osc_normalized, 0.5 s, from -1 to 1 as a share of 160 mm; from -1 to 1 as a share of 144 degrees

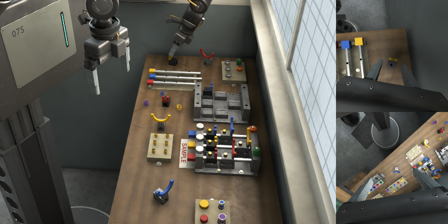R 311 42 406, 0 0 -100, 0 100 0, 110. L 80 727 73, -40 -6 -91, -14 99 0, 50. Base. Camera 875 -577 964, -42 65 -63, 84 54 0

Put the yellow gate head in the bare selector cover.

[0.000, 0.000, 0.000, 0.000, 0.000, 0.000, -1.00, 0.005, 0.007, -0.259, 0.000, 0.000, 0.000, 0.23, 0.000, 0.000, 0.000]
